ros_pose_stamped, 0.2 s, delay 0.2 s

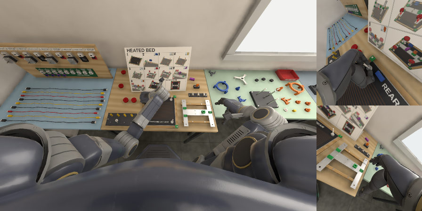R 323 -342 151, 0 0 -100, 100 0 0, 96, tips 15 -12 123, 21 106 124, 4 106 125, -13 107 122, -28 104 102. L 488 75 15, 18 -5 -98, -27 -96 0, 6, tips 18 -31 106, 18 -60 108, 6 -44 68, -10 -42 60, -22 -40 54. Base. Head 0 63. Camera 96 -1 685, 45 0 -89, 0 -100 0
right_pose: {position: {x: 0.3229, y: -0.3416, z: 0.1509}, orientation: {x: -0.707, y: -0.707, z: 0.001, w: 0.001}}
right_gripper: {position: 0.0960}
right_thumb: {thumb_x: 0.0149, thumb_y: -0.0120, thumb_z: 0.1231}
right_index: {index_x: 0.0211, index_y: 0.1056, index_z: 0.1242}
right_middle: {middle_x: 0.0039, middle_y: 0.1063, middle_z: 0.1253}
right_ring: {ring_x: -0.0125, ring_y: 0.1067, ring_z: 0.1216}
right_little: {little_x: -0.0281, little_y: 0.1044, little_z: 0.1022}
left_pose: {position: {x: 0.4885, y: 0.0751, z: 0.0149}, orientation: {x: 0.986, y: -0.138, z: 0.095, w: 0.014}}
left_gripper: {position: 0.0060}
left_thumb: {thumb_x: 0.0176, thumb_y: -0.0310, thumb_z: 0.1061}
left_index: {index_x: 0.0181, index_y: -0.0598, index_z: 0.1080}
left_middle: {middle_x: 0.0062, middle_y: -0.0441, middle_z: 0.0676}
left_ring: {ring_x: -0.0099, ring_y: -0.0420, ring_z: 0.0596}
left_little: {little_x: -0.0216, little_y: -0.0402, little_z: 0.0543}
base: {forward: 0.0000, left: 0.0000, turn_left: 0.000}
head: {pan: -0.001, tilt: 1.098}

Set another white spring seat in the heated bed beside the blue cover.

right_pose: {position: {x: 0.3227, y: -0.3416, z: 0.1510}, orientation: {x: -0.707, y: -0.707, z: 0.001, w: 0.001}}
left_pose: {position: {x: 0.4884, y: 0.0744, z: 0.0043}, orientation: {x: 0.986, y: -0.137, z: 0.095, w: 0.013}}
left_gripper: {position: 0.0065}
left_thumb: {thumb_x: 0.0176, thumb_y: -0.0300, thumb_z: 0.1061}
left_index: {index_x: 0.0181, index_y: -0.0609, index_z: 0.1081}
left_middle: {middle_x: 0.0062, middle_y: -0.0442, middle_z: 0.0673}
left_ring: {ring_x: -0.0099, ring_y: -0.0420, ring_z: 0.0606}
left_little: {little_x: -0.0213, little_y: -0.0407, little_z: 0.0539}
head: {pan: 0.000, tilt: 1.096}
